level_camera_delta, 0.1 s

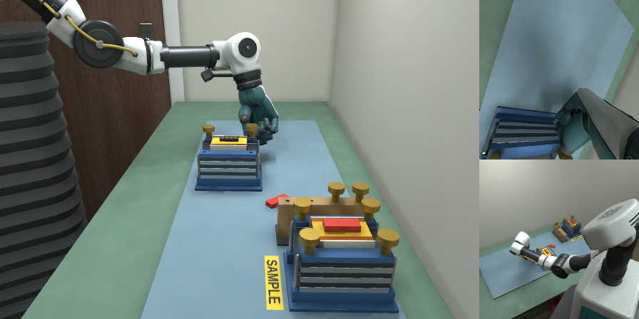R 25 341 818, -6 67 -74, 44 68 58, 0, tips 21 44 80, 17 46 124, 6 43 75, -10 40 66, -22 39 60. Base. Camera 398, -1 41 91, 100 1 0

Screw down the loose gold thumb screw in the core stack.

R500482510509508498500t500500501i500501500m500500500r500500501l500500500 B500500500
